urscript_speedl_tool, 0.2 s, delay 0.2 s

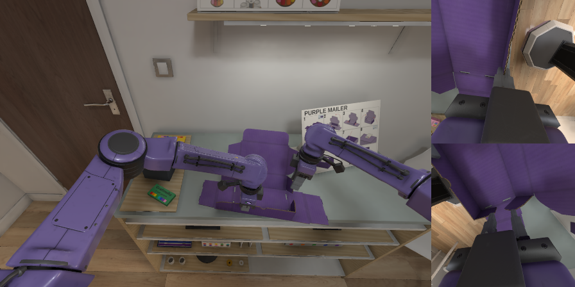R 297 535 406, -6 100 -3, 39 6 92, 34. L 108 595 341, 0 100 1, -17 1 -98, 3. Base. Head 14 41. Camera 1466, 0 65 76, 100 0 0

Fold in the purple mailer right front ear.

speedl(in_tool([0.000, 0.001, -0.003, 0.00, -0.01, -0.02]), a=5) # right
rq_move(163) # right
speedl(in_tool([0.000, 0.000, 0.000, 0.00, 0.00, 0.00]), a=5) # left
rq_move(255) # left
set_base([0.000, 0.000, 0.00])
set_head([0.00, 0.00])
